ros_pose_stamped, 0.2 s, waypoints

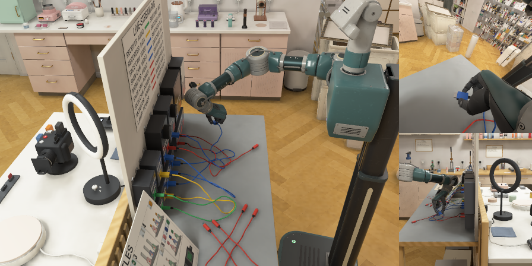R 559 -106 96, 16 -26 -95, -83 -56 1, 6, tips 17 33 124, 17 62 125, 7 45 62, -10 43 56, -22 41 51. Base. Camera 226 1166 972, 25 -77 -58, -96 -28 -3
pose: {position: {x: 0.5592, y: -0.1062, z: 0.0955}, orientation: {x: 0.874, y: -0.460, z: 0.134, w: 0.076}}
gripper: {position: 0.0055}
thumb: {thumb_x: 0.0167, thumb_y: 0.0329, thumb_z: 0.1239}
index: {index_x: 0.0168, index_y: 0.0621, index_z: 0.1250}
middle: {middle_x: 0.0069, middle_y: 0.0448, middle_z: 0.0624}
ring: {ring_x: -0.0099, ring_y: 0.0430, ring_z: 0.0557}
little: {little_x: -0.0223, little_y: 0.0415, little_z: 0.0506}
base: {forward: 0.0000, left: 0.0000, turn_left: 0.000}

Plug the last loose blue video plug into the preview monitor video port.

pose: {position: {x: 0.5430, y: -0.1276, z: 0.0841}, orientation: {x: 0.797, y: -0.590, z: 0.101, w: 0.081}}
gripper: {position: 0.0000}
thumb: {thumb_x: 0.0182, thumb_y: 0.0553, thumb_z: 0.1153}
index: {index_x: 0.0190, index_y: 0.0403, index_z: 0.1169}
middle: {middle_x: 0.0068, middle_y: 0.0449, middle_z: 0.0632}
ring: {ring_x: -0.0103, ring_y: 0.0428, ring_z: 0.0558}
little: {little_x: -0.0220, little_y: 0.0415, little_z: 0.0505}
base: {forward: 0.0000, left: -0.0003, turn_left: 0.000}
